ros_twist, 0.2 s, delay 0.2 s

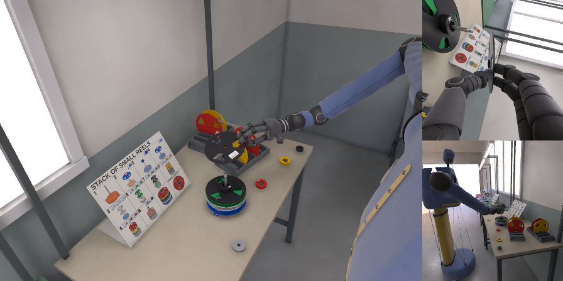R 686 -359 270, 65 75 -13, -4 20 98, 0, tips 0 -9 176, 15 9 177, -15 9 178. Base. Camera 208 611 1040, 45 -68 -58, -85 -52 -4

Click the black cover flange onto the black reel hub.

twist: {linear: {x: -0.061, y: 0.099, z: -0.110}, angular: {x: 0.33, y: 0.01, z: 0.03}}
gripper: {position: 0.000}
thumb: {thumb_x: 0.000, thumb_y: 0.000, thumb_z: 0.000}
index: {index_x: 0.000, index_y: 0.000, index_z: 0.000}
middle: {middle_x: 0.000, middle_y: 0.000, middle_z: 0.000}
cmd_vel: {linear: {x: 0.000, y: 0.000}, angular: {z: 0.00}}
